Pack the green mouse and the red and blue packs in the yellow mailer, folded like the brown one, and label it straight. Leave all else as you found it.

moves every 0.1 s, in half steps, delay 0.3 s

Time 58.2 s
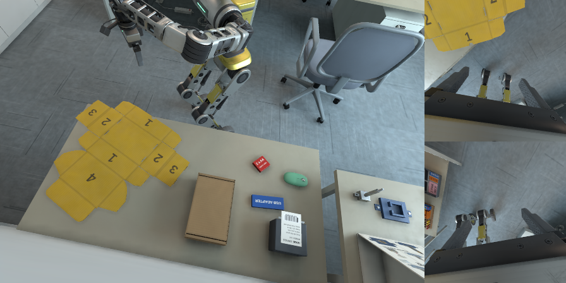C562 R406669534500600500454500589110e433626597 L432663433500600500454500589110e497618395

B507500468
R501500498 B504500478
L503498499 B502500488
R499500497 B502500498
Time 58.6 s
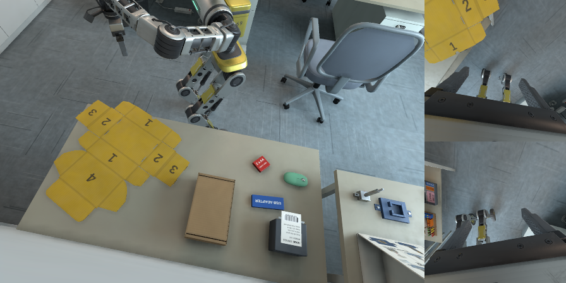C562 R407669549500600500467500595110e444626608 L419663445500600500468500595110e475618399

L501500498 B505500509
B511500521
L499502497 B517501533
R499500497 B522501544
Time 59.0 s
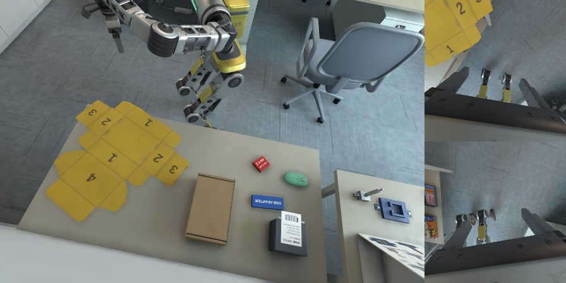C562 R407669551500600500470500595110e447626611 L416662447500600500470500595110e470618401

B527501553
L501500498 B531502560
B534502566
R499500497 B536502572
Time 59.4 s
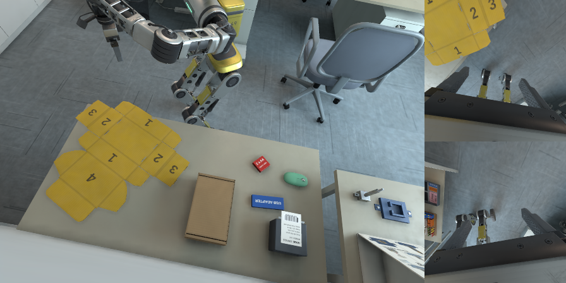C562 R395669535500600500460500591110e430626601 L416662433500600500460500592110e473619394

B538503576
B539503577
L501500498 B538503576
B537503574
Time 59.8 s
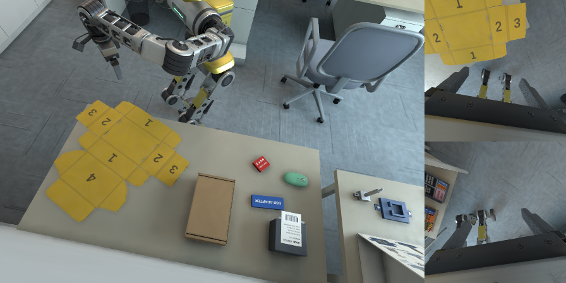C562 R376669503500600500441500581110e399626576 L419662407500600500442500581110e483619381

B535502570
B532502564
B528502557
B524501548
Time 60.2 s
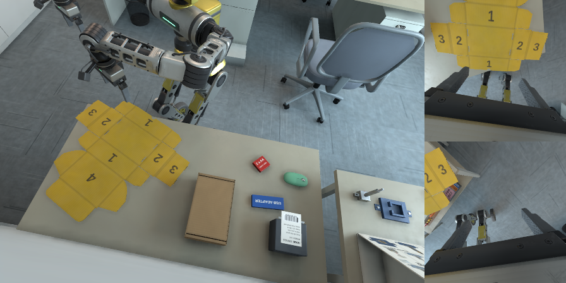C562 R365669463500600500424500565110e370626539 L428662380500600500424500565110e497619370

R501500502 B520500538
L498500501 B514500527
R499500503 L498500501 B508500516
R500498504 L499500503
